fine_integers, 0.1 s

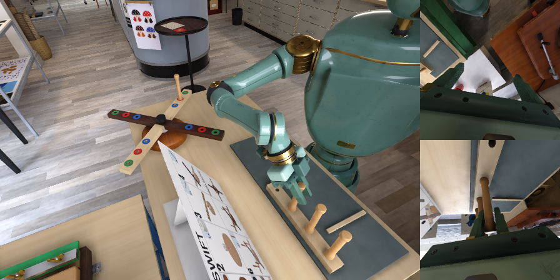R 527 -114 113, 14 59 -80, -97 25 1, 20. L 421 326 278, 0 0 -100, 0 100 0, 110. Base. Camera 909 -167 625, -63 -36 -69, -45 89 -5
52746,-11438,11262,-15791,20436,5437,2045,42065,32594,27765,18,-31411,8,11000,0,0,0

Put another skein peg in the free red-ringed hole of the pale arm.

52766,-11435,11988,-15791,20435,5442,0,42050,32594,27772,18,-31418,7,11000,2,8,2
